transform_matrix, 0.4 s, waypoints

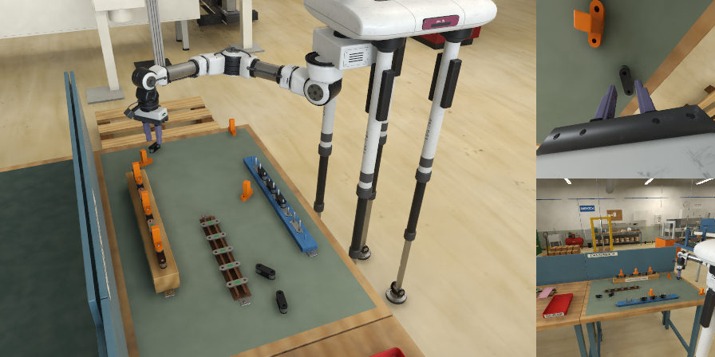R 816 -144 904, 0 1 -100, 70 -71 -1, 32. Base. Camera 990 1348 1738, -31 -76 -57, -93 37 1
matrix: 0.710 0.705 -0.003 0.816 0.705 -0.710 0.005 -0.144 0.002 -0.006 -1.000 0.904; gripper: 0.032
base: 0.000 0.000 0.000

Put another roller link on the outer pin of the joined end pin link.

matrix: 0.708 0.706 0.002 0.820 0.706 -0.708 0.002 -0.145 0.003 0.000 -1.000 0.873
